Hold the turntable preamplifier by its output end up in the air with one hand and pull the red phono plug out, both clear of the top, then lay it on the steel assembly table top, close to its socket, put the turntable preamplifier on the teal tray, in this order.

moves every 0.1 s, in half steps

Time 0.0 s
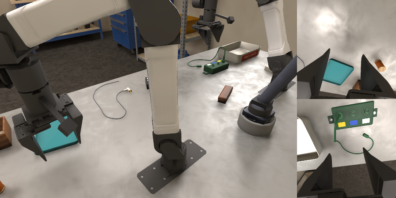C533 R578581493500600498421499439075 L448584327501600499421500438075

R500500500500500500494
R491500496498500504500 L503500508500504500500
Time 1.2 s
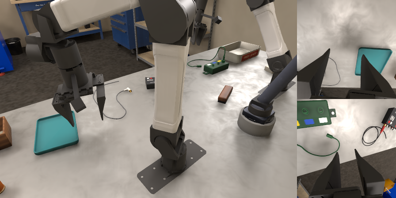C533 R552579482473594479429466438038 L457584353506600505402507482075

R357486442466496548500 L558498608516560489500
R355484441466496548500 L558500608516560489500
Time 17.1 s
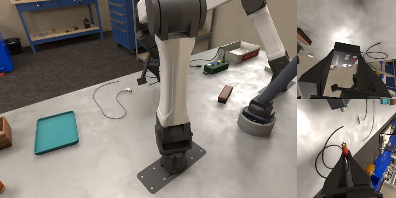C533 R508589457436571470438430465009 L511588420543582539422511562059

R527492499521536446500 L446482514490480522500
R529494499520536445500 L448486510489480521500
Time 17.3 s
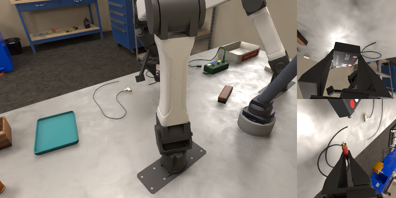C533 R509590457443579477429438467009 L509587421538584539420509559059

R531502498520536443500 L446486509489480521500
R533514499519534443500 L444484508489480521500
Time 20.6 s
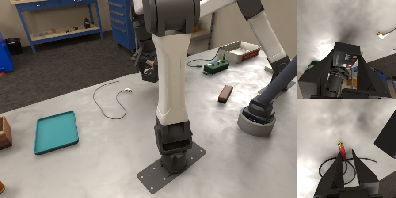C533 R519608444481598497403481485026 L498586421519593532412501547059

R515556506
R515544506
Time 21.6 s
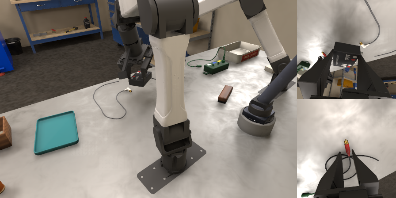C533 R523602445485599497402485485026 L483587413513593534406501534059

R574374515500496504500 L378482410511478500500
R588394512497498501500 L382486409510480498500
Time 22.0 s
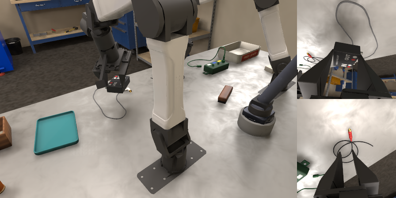C533 R530586448481598498403481484026 L464586401507593537402500519059

R576468492491496492500 L387492409509482500500
R554482491 L385492413509482500500
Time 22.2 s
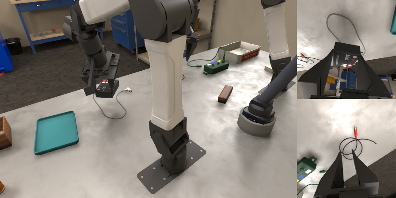C533 R536583448482598497403482485026 L456586393504592538401500512059

L379494417509482500500
L374498423511482500500
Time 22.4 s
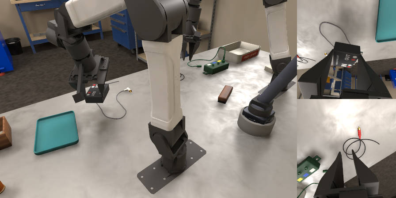C533 R538583447484599496403484484026 L449587386503592538400500506059

L373502427510484502500
R513490495 L381508433511484505500
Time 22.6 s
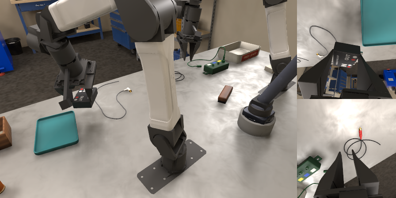C533 R539583447485599495403484484026 L440587380500592539400500500059

L388516442510486507500
L399522451511488509500
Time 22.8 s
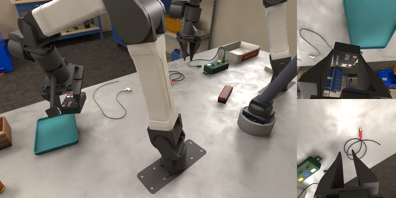C533 R539583447485599495403484484026 L433589375498592539400500495059

L405524463510490511500
L413518475511492514500
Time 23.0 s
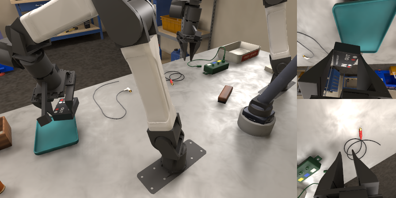C533 R539583447485599495403484484026 L428591370497592539400500491059

L423510486
L437500499511498514500
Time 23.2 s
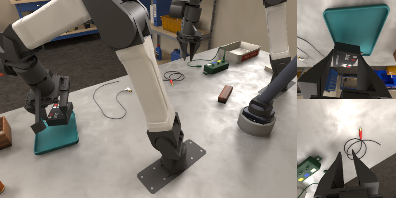C533 R539583447485599495403484484026 L424593368495592540401500489059

hold
hold
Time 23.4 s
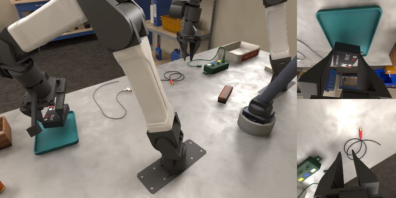C533 R539583447485599495403484484026 L422594367494591540401498488059

hold
L478500506507498505500
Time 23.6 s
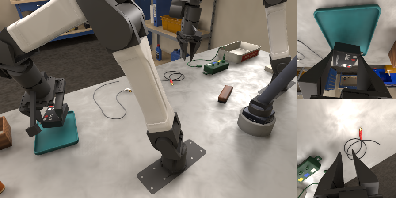C533 R539583447485599495403484484026 L421594367493591541401498488059

L483512499504494502500
L489528491501490498500
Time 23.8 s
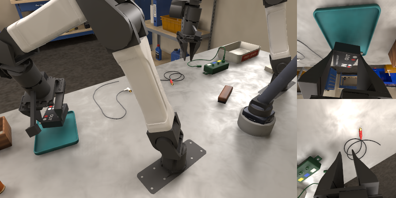C533 R539583447485599495403484484026 L421594367493591541401498488059

L495542482498486495500
L500552480496486494500
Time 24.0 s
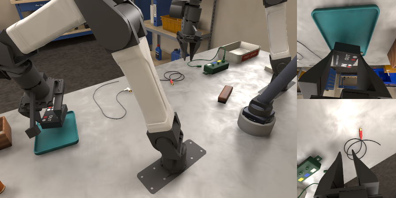C533 R539583447485599495403484484026 L420595367492591541401498486059

L504558480497486492500
L505558485496488494500
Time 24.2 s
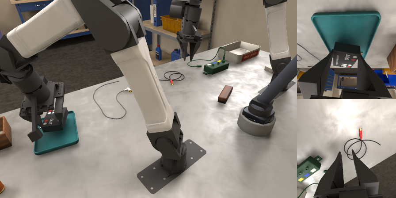C533 R539583447485599495403484484026 L421598366493592540401500484059

L500550489497492497500
L495538491498494499500
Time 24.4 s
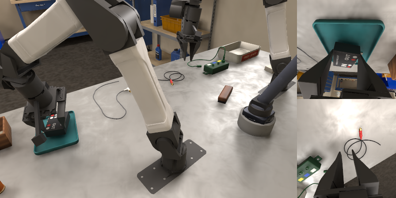C533 R539583447485599495403484484026 L423602365495592539402502482059

hold
hold
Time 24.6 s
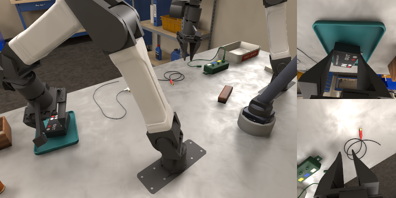C533 R539583447485599495403484484026 L422602365495592538402502482059

L492524494499496502513
hold
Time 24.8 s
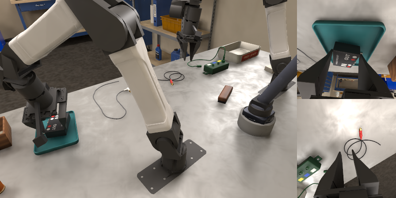C533 R539583447485599495403484484026 L422602365494592539402501482072

hold
hold
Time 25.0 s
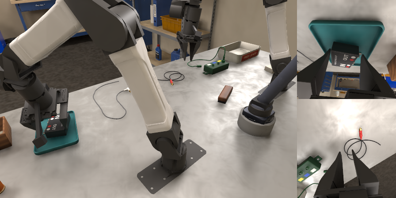C533 R539583447485599495403484484026 L421603365493592539402500482072

L501512492
L504500491498498495500
L509484489500500496500
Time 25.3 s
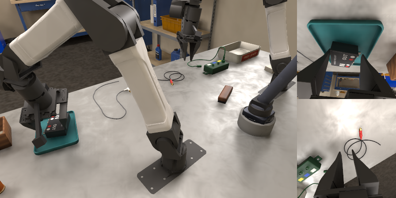C533 R539583447485599495403484484026 L421603365492592539402500482072

L510466487
L511446485501502498500
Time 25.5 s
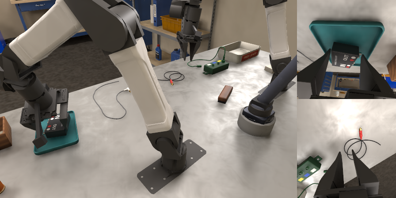C533 R539583447485599495403484484026 L422603365494592539402501482072

L507422484502504501500
L505400483
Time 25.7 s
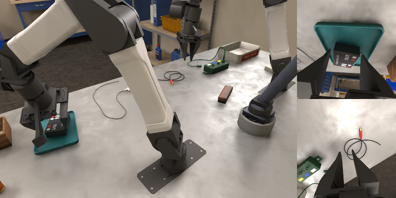C533 R539583447485599495403484484026 L423601364496592538402503482072

L507380479504504506500
L510370478507504505500
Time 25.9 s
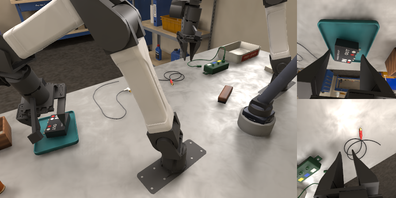C533 R539583447485599495403484484026 L423595363495592538402502482072

L514370478
L520384478
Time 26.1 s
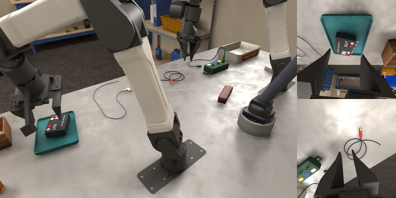C533 R539583447485599495403484484026 L422587361493592539402500482072

L522406484
L525430489
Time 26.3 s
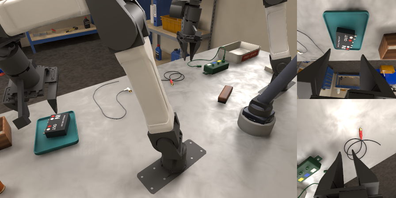C533 R539583447485599495403484484026 L422581360492592540402499483072

hold
hold
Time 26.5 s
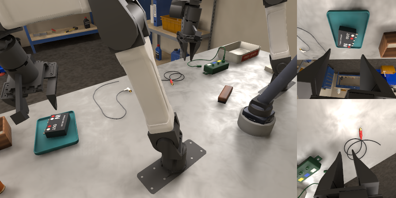C533 R539583447485599495403484484026 L423578359494592540401501483072

hold
hold
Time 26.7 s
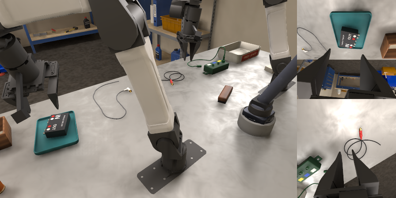C533 R539583447485599495403484484026 L425578359496592539401503483072

hold
hold
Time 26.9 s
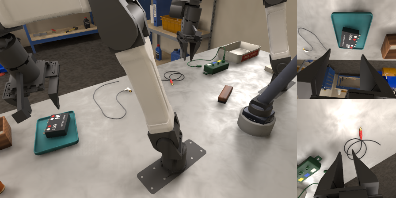C533 R539583447485599495403484484026 L425578359497592539401504484072

hold
hold
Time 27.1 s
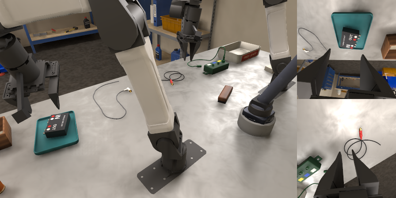C533 R539583447485599495403484484026 L425578359497592539401504484072

hold
hold
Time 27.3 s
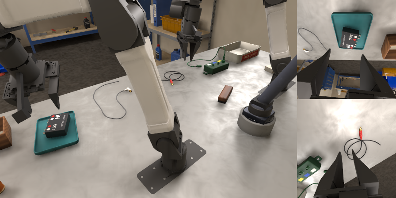C533 R539583447485599495403484484026 L425578359497592539401504484072

hold
hold
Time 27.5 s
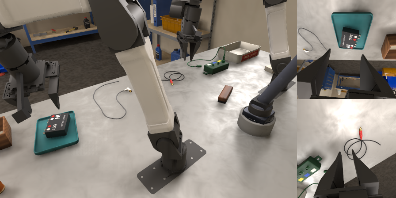C533 R539583447485599495403484484026 L425578359497592539401504484072

done
